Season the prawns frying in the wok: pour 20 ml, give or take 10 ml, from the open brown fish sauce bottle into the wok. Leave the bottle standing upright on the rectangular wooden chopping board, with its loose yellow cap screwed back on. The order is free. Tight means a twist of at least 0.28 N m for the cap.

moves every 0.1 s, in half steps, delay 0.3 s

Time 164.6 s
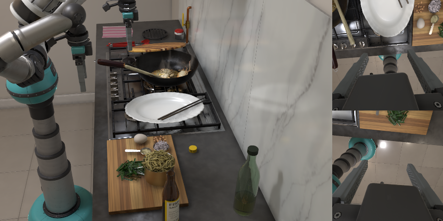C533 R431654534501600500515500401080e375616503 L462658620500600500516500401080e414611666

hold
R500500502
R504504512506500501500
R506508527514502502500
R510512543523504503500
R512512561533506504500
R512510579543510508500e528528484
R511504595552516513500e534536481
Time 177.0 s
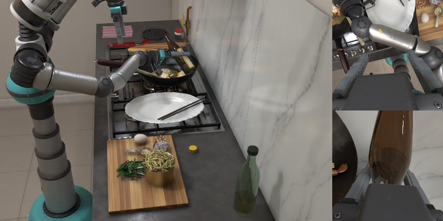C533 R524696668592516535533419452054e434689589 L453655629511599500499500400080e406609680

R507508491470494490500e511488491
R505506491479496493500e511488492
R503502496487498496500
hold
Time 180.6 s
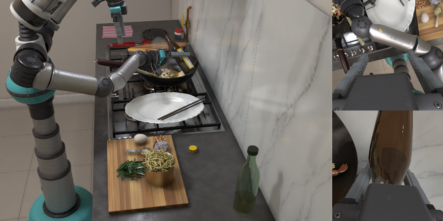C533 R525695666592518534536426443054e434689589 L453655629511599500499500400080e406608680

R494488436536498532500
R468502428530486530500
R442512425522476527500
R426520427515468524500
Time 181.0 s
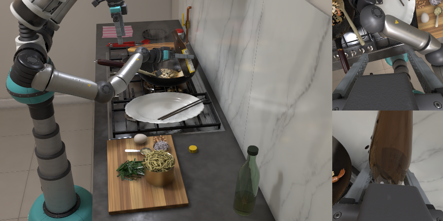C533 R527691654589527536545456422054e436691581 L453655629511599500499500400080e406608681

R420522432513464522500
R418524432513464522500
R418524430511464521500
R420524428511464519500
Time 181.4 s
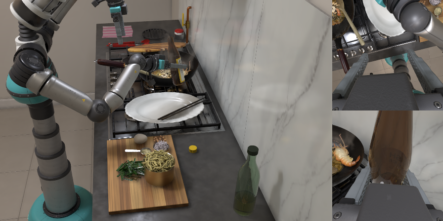C533 R514693639574536557566479428054e434698558 L453655629511599500499500400080e406609681

R422524426508464515500
R423522423503464510500
R425522421501464506500
R427524421501464504500
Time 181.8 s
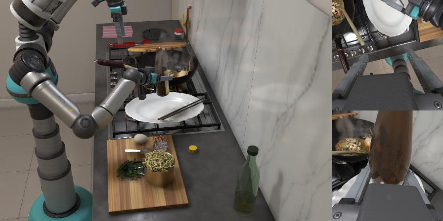C533 R496698624551540577584496446054e427697532 L453655629511599500499500400080e406608681

R427524419500464502500
R427522419500462500500
R427524417500462500500
R427524417500462500500
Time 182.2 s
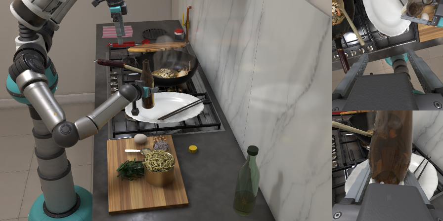C533 R480703607527540587596500471054e415692514 L453655629511599500499500400080e406608681

R426524415500464500500
R427528417500464500500
R429538421500464500500
R443558437500472500500
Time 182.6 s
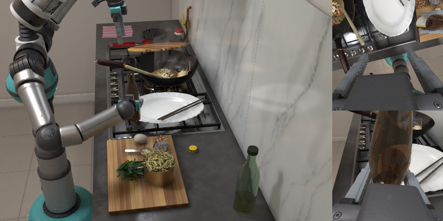C533 R464707590502540592600500498054e404689504 L453655629511599500499500400080e406608681

R460574455500480500500
R479572477
R493558491498496500500
R498542498
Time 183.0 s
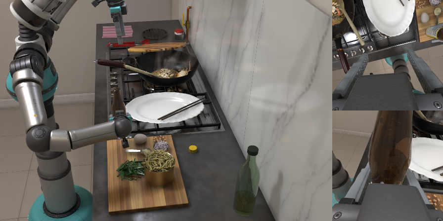C533 R450717575482540590598499520054e398687500 L453655629511599500499500400080e406608681

R500528500
R500514500
hold
hold
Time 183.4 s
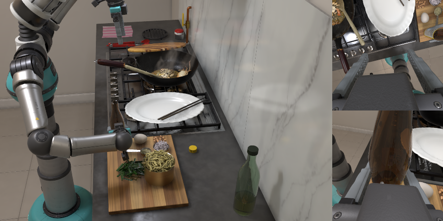C533 R449728573479540589597499523054e397692503 L453655629511599500499500400080e406608681

hold
hold
hold
hold
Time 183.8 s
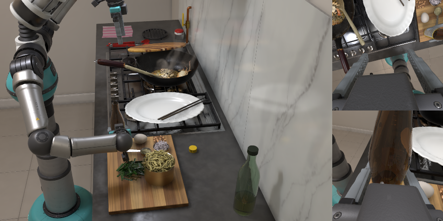C533 R449728573479540589597500523054e397693503 L453655629511599500499500400080e406608681

hold
hold
hold
hold
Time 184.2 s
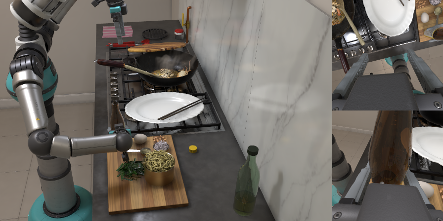C533 R449728573479540589597500523054e397693503 L453655629511599500499500400080e406608681

hold
hold
hold
hold
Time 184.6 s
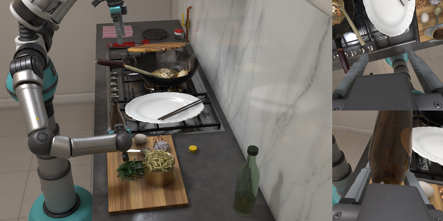C533 R449728573479540589597500523054e397693503 L453655629511599500499500400080e406608681

hold
hold
hold
hold
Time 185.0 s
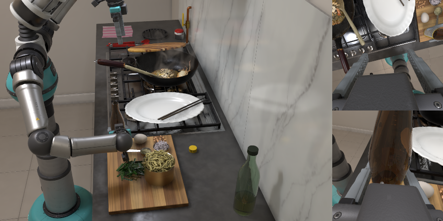C533 R449728573479540589597500523054e397693503 L453655629511599500499500400080e406608681

hold
hold
hold
hold
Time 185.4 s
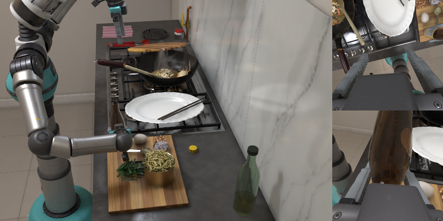C533 R449728573479540589597500523054e397693503 L453655629511599500499500400080e406608681

hold
hold
hold
hold
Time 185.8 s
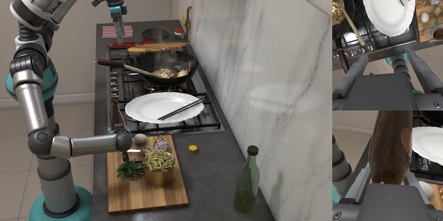C533 R449728573479540589597500523054e397693503 L453655629511599500499500400080e406608681

hold
hold
hold
hold
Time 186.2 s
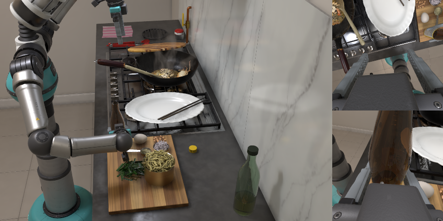C533 R449728573479540589597500523054e397693503 L453655629511599500499500400080e406608681

hold
hold
hold
hold
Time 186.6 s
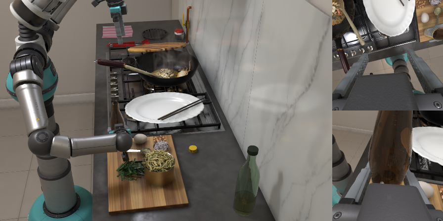C533 R449728573479540589597500523054e397693503 L453655629511599500499500400080e406608681

hold
hold
hold
hold
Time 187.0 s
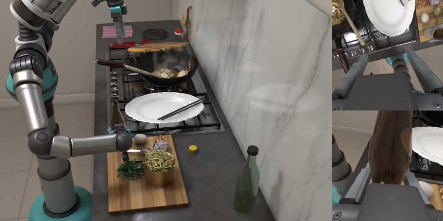C533 R449728573479540589597500523054e397693503 L453655629511599500499500400080e406608681

hold
hold
hold
hold
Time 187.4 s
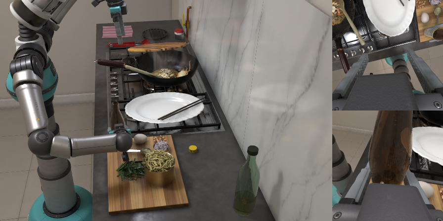C533 R449728573479540589597500523054e397693503 L453655629511599500499500400080e406608681

hold
hold
hold
hold
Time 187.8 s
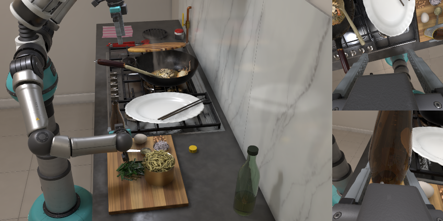C533 R449728573479540589597500523054e397693503 L453655629511599500499500400080e406608681

hold
hold
hold
hold
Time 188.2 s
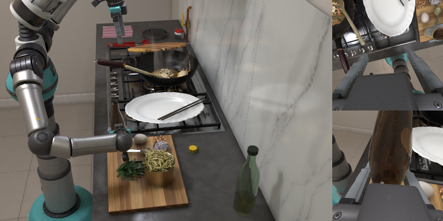C533 R449728573479540589597500523054e397693503 L453655629511599500499500400080e406608681

hold
hold
hold
hold
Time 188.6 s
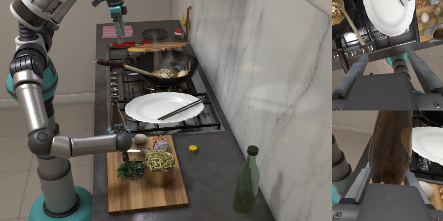C533 R449728573479540589597500523054e397693503 L453655629511599500499500400080e406608681

hold
hold
hold
hold
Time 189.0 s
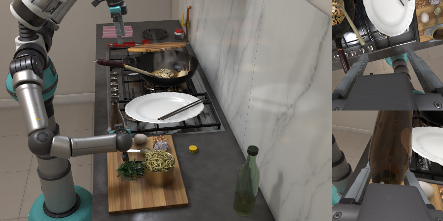C533 R449728573479540589597500523054e397693503 L453655629511599500499500400080e406608681

hold
hold
hold
hold
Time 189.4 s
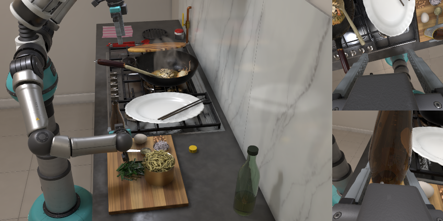C533 R449728573479540589597500523054e397693503 L453655629511599500499500400080e406608681

hold
hold
hold
hold
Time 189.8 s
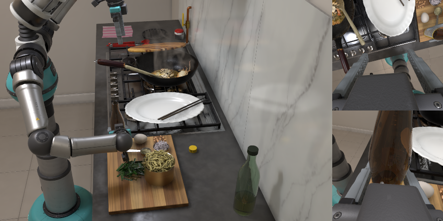C533 R449728573479540589597500523054e397693503 L453655629511599500499500400080e406608681

hold
hold
hold
hold
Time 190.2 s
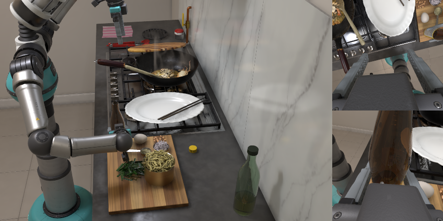C533 R449728573479540589597500523054e397693503 L453655629511599500499500400080e406608681

hold
hold
hold
hold
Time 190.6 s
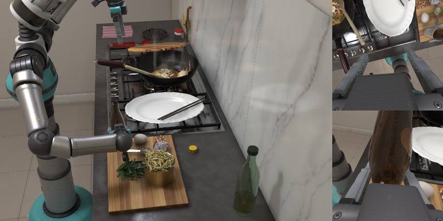C533 R449728573479540589597500523054e397693503 L453655629511599500499500400080e406608681

hold
hold
hold
hold
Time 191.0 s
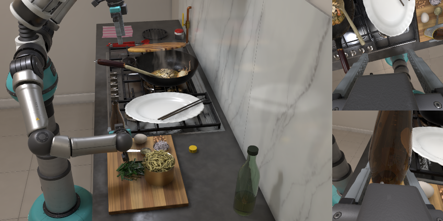C533 R449728573479540589597500523054e397693503 L453655629511599500499500400080e406608681

hold
hold
hold
R498508500500500500526
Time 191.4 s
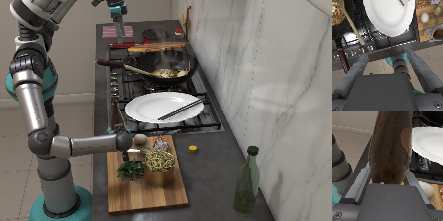C533 R449728573479540589597500523054e397693503 L453655629511599500499500400080e406608681

hold
hold
R500502500
hold
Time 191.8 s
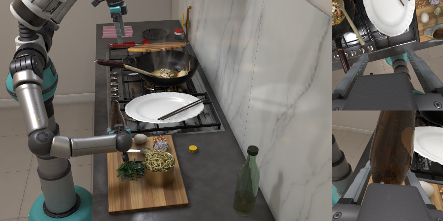C533 R449729573479540589597500523061e397693503 L453655629511599500499500400080e406608681

hold
R500500498
R502492488
R507482473
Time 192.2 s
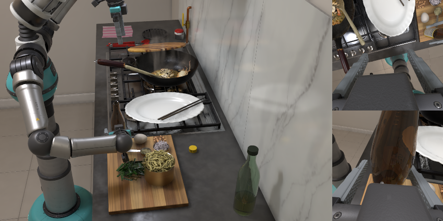C533 R449729573479540589597500523080e397693503 L453655629511599500499500400080e406608681

R514472452e504474487
R519466433 L500502498
R534458425500508500500 L501510494497504496500
R553452430502516502500 L503520490495510493500
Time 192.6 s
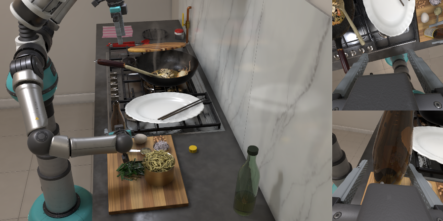C533 R449727569479540589597500523080e397692503 L453655629511599500499500400080e406608680

R579448457504530501500 L506538481491518489500
R601448487504542499500 L510554470488524483500e502520528
R611450500504548499500 L511566462485528478500
R613454503504550501500 L509572459483532476500
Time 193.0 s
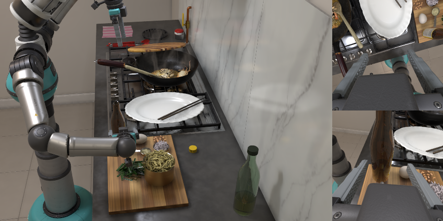C533 R459717554486539591599500515080e399687501 L454658627515599497493498400080e406609682

R615468513497548504500e523492509 L508576457480534474500
R614482523489546509500 L510576456480534474500
R611496532482544515500 L511574458482534474500
R608506538478542517500 L508572457482534474500
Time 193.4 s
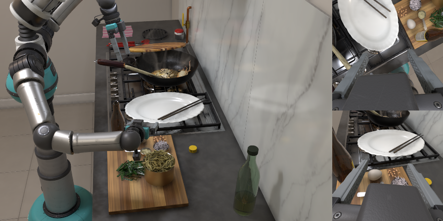C533 R482707554518536591598501480080e403686502 L456673619528594481471490405080e407616688

R608508540476540519500 L504572455480534474500e515552520
R606510539476540519500 L498570458480534474500
R593518532474540520500 L488568457483534476500
R574534523471538522500 L476566457485536476500
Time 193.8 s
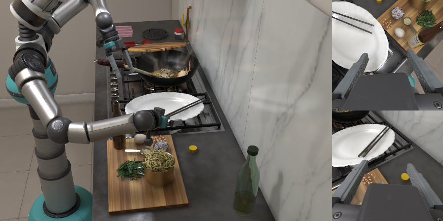C533 R506706561540551576586507450080e414684508 L458689609537584460445486418080e410627694

R539562507469532524500 L464562456484536474500
R505586493467528525500 L454558458484536474500
R488592483469524524500 L450552458487534476500
R486584484473520524500 L453546464489530479500
